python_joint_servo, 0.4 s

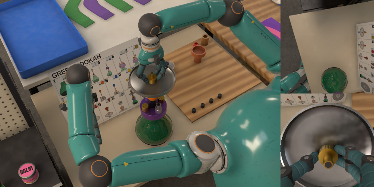R joints 158 21 -84 65 -53 97 -1, 415 148 349, 0 0 -100, -16 -99 0, 25, tips 0 -22 145, 12 21 147, -12 21 146. L joints 128 103 -78 103 -71 104 10, 453 403 273, 0 0 -100, 93 -36 0, 126, tips 0 102 126, 12 -100 130, -12 -103 128. Torso joints 348. Base. Camera -228 661 1231, 53 -37 -76, -63 -78 -5
right.servo_j([2.752, 0.364, -1.472, 1.134, -0.927, 1.697, -0.022])
right.gripper.move(0.025)
right.move_thumb(0.000, -0.022, 0.145)
right.move_index(0.012, 0.021, 0.147)
right.move_middle(-0.012, 0.021, 0.146)
left.servo_j([2.239, 1.795, -1.361, 1.799, -1.231, 1.808, 0.176])
left.gripper.move(0.126)
left.move_thumb(0.000, 0.102, 0.126)
left.move_index(0.012, -0.100, 0.130)
left.move_middle(-0.012, -0.103, 0.128)
torso.move(0.348)
base.move(0.000, 0.000, 0.000)

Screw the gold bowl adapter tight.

right.servo_j([2.830, 0.365, -1.618, 1.129, -0.797, 1.630, 0.847])
right.gripper.move(0.011)
right.move_thumb(0.000, -0.012, 0.142)
right.move_index(0.012, 0.012, 0.145)
right.move_middle(-0.012, 0.012, 0.144)
left.servo_j([2.238, 1.796, -1.361, 1.800, -1.231, 1.807, 0.175])
left.move_thumb(0.000, 0.102, 0.125)
left.move_index(0.012, -0.102, 0.129)
